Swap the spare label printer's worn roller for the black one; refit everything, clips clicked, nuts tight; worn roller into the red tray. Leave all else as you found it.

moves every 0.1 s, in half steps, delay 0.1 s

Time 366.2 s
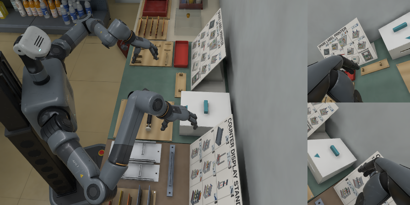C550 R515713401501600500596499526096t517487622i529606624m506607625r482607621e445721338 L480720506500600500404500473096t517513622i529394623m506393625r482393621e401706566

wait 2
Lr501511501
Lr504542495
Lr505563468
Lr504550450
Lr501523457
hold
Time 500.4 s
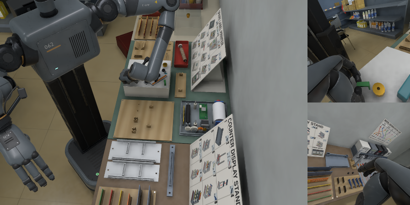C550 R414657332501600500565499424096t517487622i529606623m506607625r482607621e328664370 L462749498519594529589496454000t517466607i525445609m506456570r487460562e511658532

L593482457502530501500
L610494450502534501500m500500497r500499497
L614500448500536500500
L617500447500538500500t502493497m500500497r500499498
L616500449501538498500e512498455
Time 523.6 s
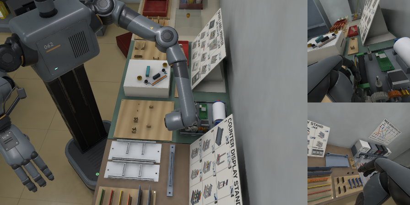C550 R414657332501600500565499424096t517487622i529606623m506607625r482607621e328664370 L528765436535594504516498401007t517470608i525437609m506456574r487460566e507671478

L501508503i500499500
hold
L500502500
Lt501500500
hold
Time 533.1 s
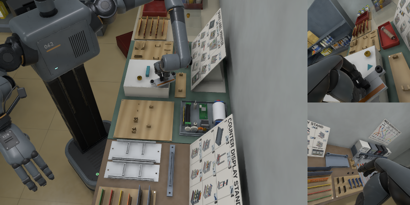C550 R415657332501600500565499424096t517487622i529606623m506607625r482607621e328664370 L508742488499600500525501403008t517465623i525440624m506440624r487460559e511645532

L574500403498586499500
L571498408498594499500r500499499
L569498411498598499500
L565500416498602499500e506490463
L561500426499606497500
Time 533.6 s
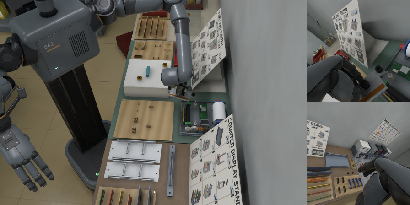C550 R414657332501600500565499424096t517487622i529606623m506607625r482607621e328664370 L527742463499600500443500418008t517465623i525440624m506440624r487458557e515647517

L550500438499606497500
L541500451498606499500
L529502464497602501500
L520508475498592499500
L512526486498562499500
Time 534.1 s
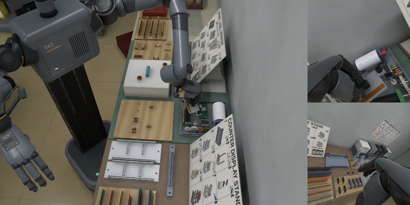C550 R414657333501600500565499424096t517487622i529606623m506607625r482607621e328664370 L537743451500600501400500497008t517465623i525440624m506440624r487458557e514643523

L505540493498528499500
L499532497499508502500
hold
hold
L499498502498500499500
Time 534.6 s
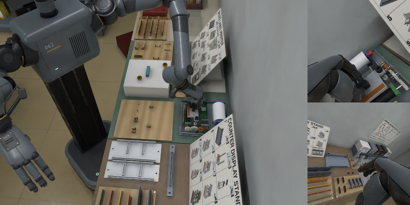C550 R415657332501600500565499424096t517487622i529606623m506607625r482607621e328664370 L538749450500600500400500510008t517465623i525440624m506440624r487458557e514645522

hold
hold
L501504503500504493500
L499508502499508487500
L496508502
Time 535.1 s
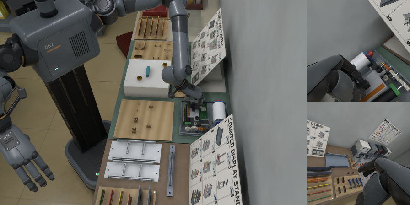C550 R415657332501600500565499424096t517487622i529606623m506607625r482607621e328664370 L538750450505600500401505513008t517465623i525440624m506440624r487458557e514645522

L499506502
L500508500
L500510500
hold
L500500500
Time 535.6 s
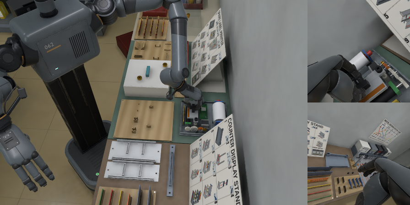C550 R415657332501600500565499424096t517487622i529606623m506607625r482607621e328664370 L538752450506600499401506513008t517465623i525440624m506440624r487458557e514647522

hold
hold
L500500500501500498500
hold
L497502501501500498500
L497502501
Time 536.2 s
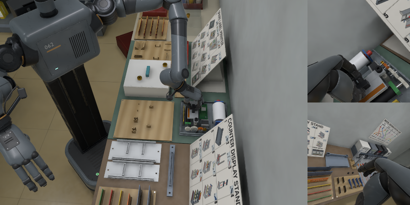C550 R415657332501600500565499424096t517487622i529606623m506607625r482607621e328664370 L538752450507600500401507513008t517465623i525440624m506440624r487458557e514647521

L500504500
L500506500
L500510500
L500512500
L500516500
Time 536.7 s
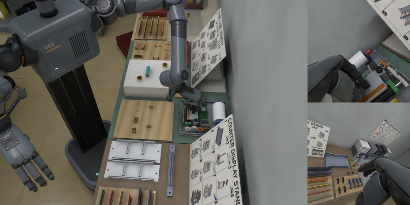C550 R414657332501600500565499424096t517487622i529606623m506607625r482607621e328664370 L538755450507600500401507513008t517465623i525440624m506440624r487458557e515649520

L500518500e504508488
L500516500e502504487
L500510500
hold
hold
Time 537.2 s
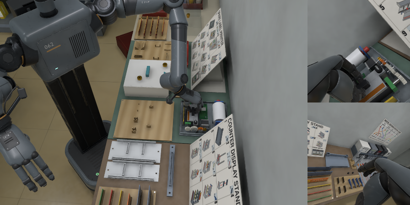C550 R414657332501600500565499424096t517487622i529606623m506607625r482607621e328664370 L538758450507600500401507513008t517465623i525440624m506440624r487458557e515650518

L500502500
Lt501484495m500509496r500499499
hold
Lt501486496i499509497m500508496
Lt501493498i500504499m500503498
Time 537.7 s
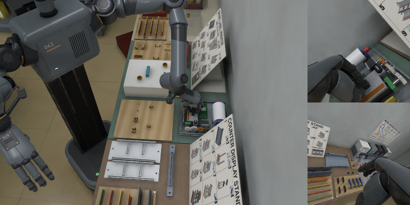C550 R414657332501600500565499424096t517487622i529606623m506607625r482607621e328664370 L538758450507600500401507513009t517466623i525440624m506440624r486457556e515650518

Lt500500499i500499500m500499500r500501501
Lt500501500m500499500
Lt500501500i500498500m500498500
Lt500502500i500498500m500498500
Lt500503500i500496500m500496500
Lt500508500i501493500m500493500r500501504
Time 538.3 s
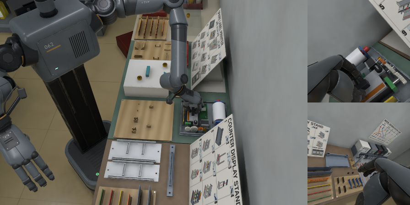C550 R414657332501600500565499424096t517487622i529606623m506607625r482607621e328664370 L538759450507600500401507513015t517469623i525436625m506437624r487458557e515650518

L500498500r500502506
L500480500r500502506
L500456500r500500505
L499438504500490500500r500500504
L496428509499478502500
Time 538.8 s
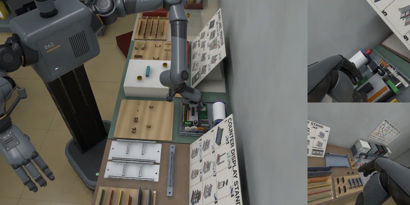C550 R415657332501600500565499424096t517487622i529606623m506607625r482607621e328664370 L538750450507600500401507511028t517476623i526430625m506431624r487460565e514646521

L491444520499452504500
L487472533499422504500
L480494550499402504500
L474502565498396506500
L469502583498396506500
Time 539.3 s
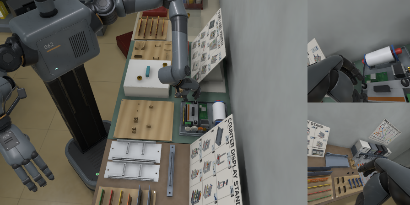C550 R414657332501600500565499424096t517487622i529606623m506607625r482607621e328664370 L534743461502600501417502444028t517476623i526430625m506431624r487460566e514646520

L461500599497396505500e493498527
L456498609496404502500
L456500613496410502500
L454502616496416502500
L454500616496422502500
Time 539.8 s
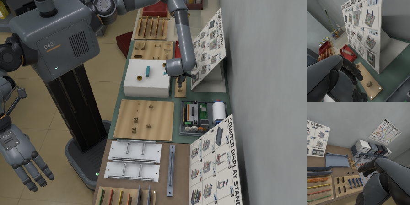C550 R414657332501600500565499424096t517487622i529606623m506607625r482607621e328664370 L523743489500600497489497401028t517476623i526430625m506431624r487460566e510642534

L454500616497428501500
L452500615497434501500
L452500615497438501500
L454500612497442501500
L461500595498450499500
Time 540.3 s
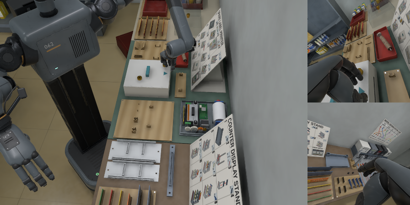C550 R414657333501600500565499424096t517487622i529606623m506607625r482607621e328664370 L510743519503600494548493412028t517476623i526430625m506431624r487460566e496630551

L470498572498462499500
L483498542499478502500
hold
hold
hold
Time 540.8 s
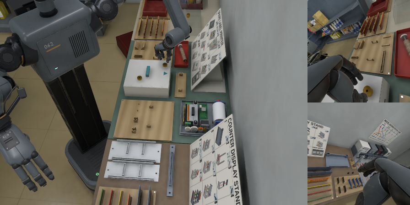C550 R414657332501600500565499424096t517487622i529606623m506607625r482607621e328664370 L506743530504600494563493423028t517476623i526430625m506431624r487460566e490625555

L500524500t500502500i500498500m500498500
L500546500501502498500t500504500i500497500m500496500
L501550498m500497500
L501538498
L500520500
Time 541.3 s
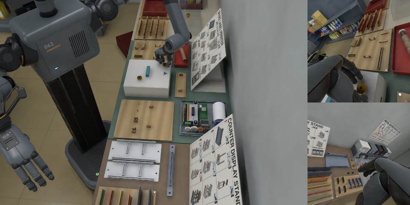C550 R415657332501600500565499424096t517487622i529606623m506607625r482607621e328664370 L506752529505600495563493422035t517479623i526428625m506427624r487460566e496631552

L498506499500500500500
hold
Li500498501
L501504498t500498501i500501501m500502501
Lt500496500i500503500m500504500
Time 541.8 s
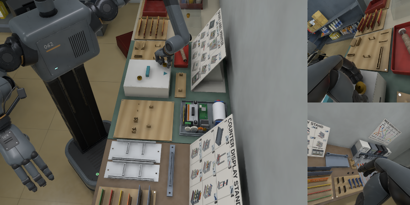C550 R414657332501600500565499424096t517487622i529606623m506607625r482607621e328664370 L506752529504600496563494422034t517479623i526429625m506428624r487460566e496631552

Lt500495500i500505500m500505500
Lt500495500i500505500m500505500
Lm500505500
Lt500496500i499505500m500505500
Lt500496500i499506500m500505500
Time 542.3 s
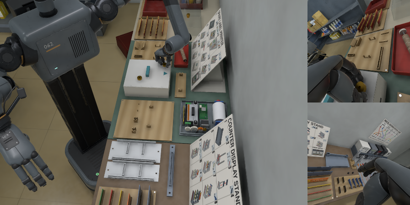C550 R414657332501600500565499424096t517487622i529606623m506607625r482607621e328664370 L506752530504600496563494422022t517473624i525432625m506436625r487460566e496631552

Lt500501500i499506500m500501500
Li499507500
Lt501493498i500504498m500504498
Lt501483496i500507497m500508497r500500497
Lt502478493i499509496m500510496
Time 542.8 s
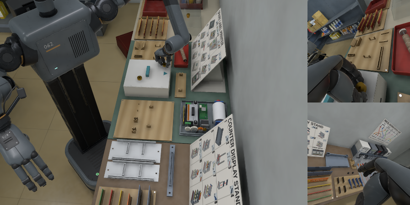C550 R414657333501600500565499424096t517487622i529606623m506607625r482607621e328664370 L506752530504600496563494422018t517472623i525436624m506438624r487460566e496631552

L501500498t502480494r500500497
L501482498r500500497
L505462493500496500500r500500497
L521460463500478500500r500500497
L538474431500460500500
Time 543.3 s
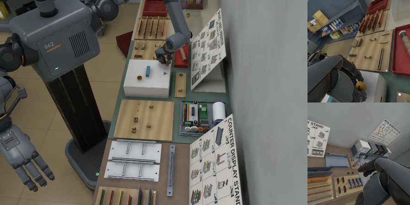C550 R414657333501600500565499424096t517487622i529606623m506607625r482607621e328664370 L508746526505600495568493427017t517471623i525436624m506438624r487460561e494629553

L554490408500448500500r500499497
L562498397500442500500
L560502396500436500500
L558500395498428499500r500499499e539536451
L557500396499422497500e533530452
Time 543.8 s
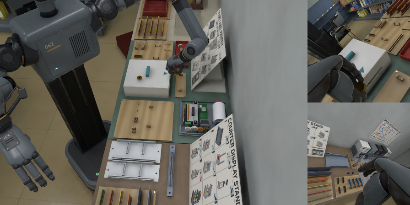C550 R415657332501600500565499424096t517487622i529606623m506607625r482607621e328664370 L523745500506600499597494475017t517471623i525436624m506438624r487459558e505640543

L561498394499416497500e527530458
L557502401498408499500r500499499e519528469
L555502407499402497500e511520481
L549502419499398497500e502512497
L540500435498396496500
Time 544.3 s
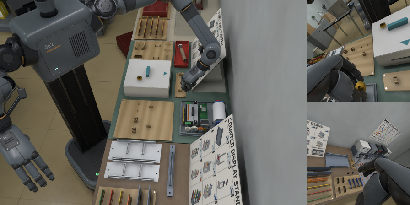C550 R415657332501600500565499424096t517487622i529606623m506607625r482607621e328664370 L538745474505600505582493557017t517471623i525436624m506438624r486457556e510647535

L530504453498400496500
L520510468499412497500
L510528482498442499500
L505542493498474499500
L501534503
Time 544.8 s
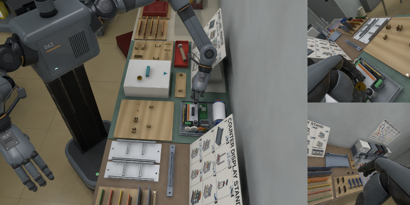C550 R414657333501600500565499424096t517487622i529606623m506607625r482607621e328664370 L543750465501600507532493595017t517471623i525436624m506438624r486457556e509648537

hold
L499500502499500497500
hold
hold
hold
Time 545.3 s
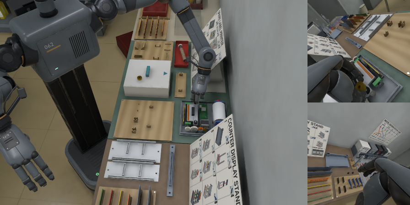C550 R414657332501600500565499424096t517487622i529606623m506607625r482607621e328664370 L543752466502600507531493595017t517471623i525436624m506438624r486457556e509648537

hold
L500506500
L500508500500498500500
L500506500
L500504500
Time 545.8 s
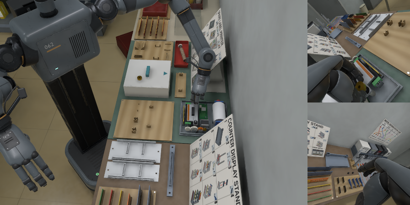C550 R414657332501600500565499424096t517487622i529606623m506607625r482607621e328664370 L543753466502600507530493595017t517471623i525436624m506438624r486457556e509649537

L500506500
L500510500
L500510500
L500510500
L500506500
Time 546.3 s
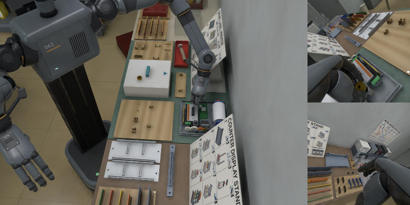C550 R414657332501600500565499424096t517487622i529606623m506607625r482607621e328664370 L543755465502600507530493595017t517471623i525436624m506438624r486457556e509651536

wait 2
Lt501490498i500505499m500505498
Lt500499500i500501500m500501500
Lt500501500i500499500m500499500
Lt500501500i500498500m500498500
Lt500501500i500498500m500498500
Lt500502500i500497500m500497500
Lt500507500i501494500m500491500r500501504
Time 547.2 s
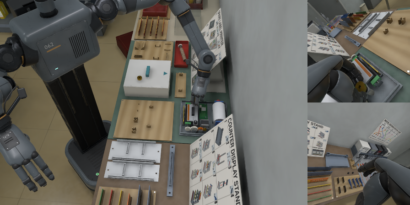C550 R414657332501600500565499424096t517487622i529606623m506607625r482607621e328664370 L543756465502600507530493595023t517474624i525433625m506435624r486457556e509651536

L500500500t500505500m500492500r500502506
Lm500495500r500502507
Lr500501505
L498498499484500506500r500500504
L498496496453502516500
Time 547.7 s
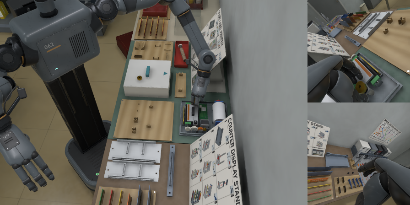C550 R414657332501600500565499424096t517487622i529606623m506607625r482607621e328664370 L543755465500600502531498595035t517479624i526427625m506428624r487460565e509652537

L505496493441500518500r500500502
L516498484462498510500
L518500471
L507502461
L493500461t499495499
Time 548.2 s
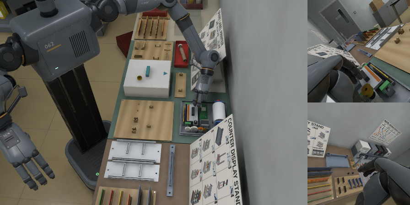C550 R415657333501600500565499424096t517487622i529606623m506607625r482607621e328664370 L545755460492597475529526592039t516483624i526427625m506427624r487460567e508660537

L480500466t501494499
L470500480t502493499
L463498497t503494500
L464500514t504497500
L472502527t505501501
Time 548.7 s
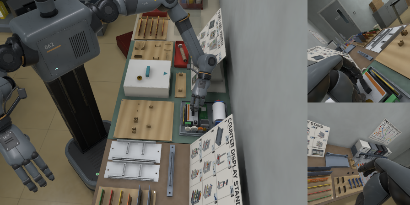C550 R414657332501600500565499424096t517487622i529606623m506607625r482607621e328664370 L539754455492597475530526592029t515473623i526427625m506427624r487460567e508659538

L486504534t504504501
R503498502 L504504537t503506501
L519504533t501508501
L533504523t499509501
L538502509t496510501
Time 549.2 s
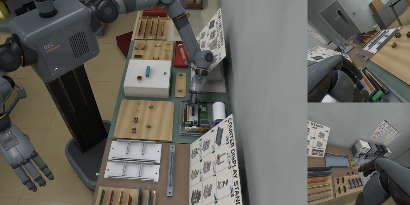C550 R414657333501600500565499424096t517487622i529606623m506607625r482607621e328664370 L539755463492596475529526592030t524474623i526427625m506427624r487460567e507657541

R501502498 L538502490t493510501
L531500473t492506501
R502502497 L515502464t492500500
R499500497 L497500462t494495500
R496500499 L480500469t497493499
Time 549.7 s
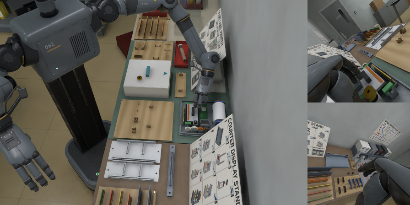C550 R415657332501600500565499424096t517487622i529606623m506607625r482607621e328664370 L545755457492597475529526592042t514486624i526427625m506427624r487460567e508661537

L471498482t500493499
R499498502 L466498501t503494500
L468500514t504496500
L475502526t506499501
L488502535t506503501
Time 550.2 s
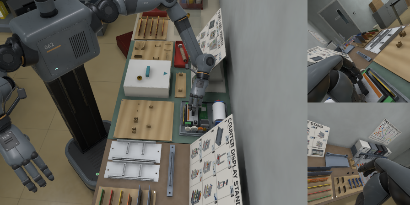C550 R414657332501600500565499424096t517487622i529606623m506607625r482607621e328664370 L538755456492597475530526592029t514473623i526427625m506427624r487460567e507658540

R501500503 L504504539t505506501
L519506535t503509501
L532506524t500511501
L538504509t496512501
L538502490t493510501
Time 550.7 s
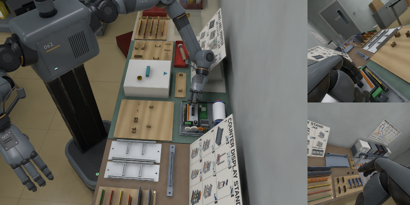C550 R414657333501600500565499424096t517487622i529606623m506607625r482607621e328664370 L541755463492597475529526592036t524480624i526427625m506427624r487460567e507658541

L533500474t493506500e510512475
L515500464t493499500e510506475
R497500498 L496500463t495495500
L480500469t497493500
L471498482t501492499
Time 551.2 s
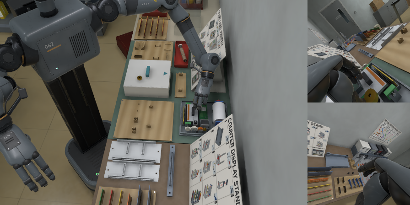C550 R415657332501600500565499424096t517487622i529606623m506607625r482607621e328664370 L544755456492597475529526592042t511487624i526427625m506427624r487460567e509660536

L465498498t504491499
R500500500 L466500513t506493500
L472502529t507497500
L487502537t507502501
R502498504 L504504539t505505501
